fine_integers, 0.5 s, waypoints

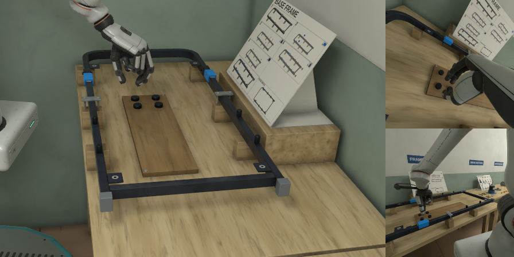R 452 324 97, 0 1 -100, 100 1 0, 31, tips 21 40 177, 33 93 178, 9 93 177, -14 57 94, -30 55 85. Base. Camera 671 -1317 764, 0 89 -45, 100 3 6
45216,32433,9675,-22028,-22326,-33,3126,2133,4028,17655,3347,9271,17786,851,9297,17743,-1399,5720,9416,-3007,5494,8462,0,0,0

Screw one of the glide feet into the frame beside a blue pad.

45205,33565,7790,-22128,-22232,-17,3128,2138,4069,17702,3348,9266,17788,849,9302,17740,-1404,5722,9435,-2967,5498,8461,5,-7,1
